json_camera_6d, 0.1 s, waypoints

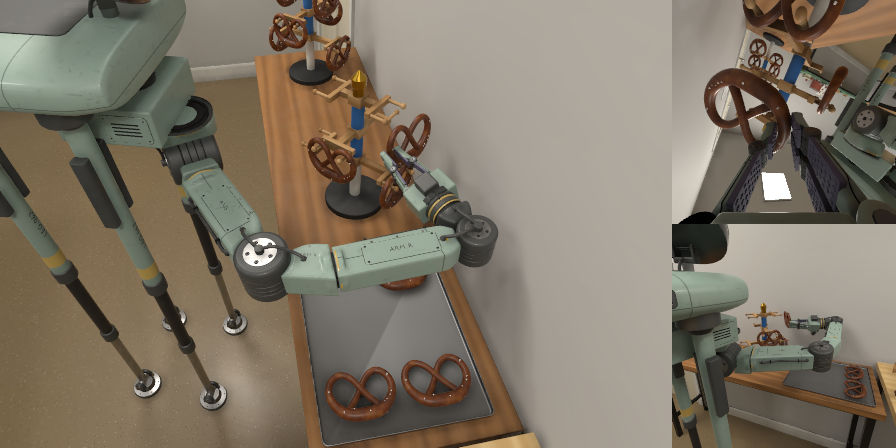R 120 -132 935, -48 -66 58, -81 59 0, 18. Base. Camera 871, 0 -67 -74
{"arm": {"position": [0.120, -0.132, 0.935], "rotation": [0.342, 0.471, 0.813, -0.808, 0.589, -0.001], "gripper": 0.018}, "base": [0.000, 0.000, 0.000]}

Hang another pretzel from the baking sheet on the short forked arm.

{"arm": {"position": [0.117, -0.148, 0.941], "rotation": [0.292, 0.396, 0.871, -0.820, 0.572, 0.015], "gripper": 0.014}, "base": [0.000, 0.000, 0.000]}
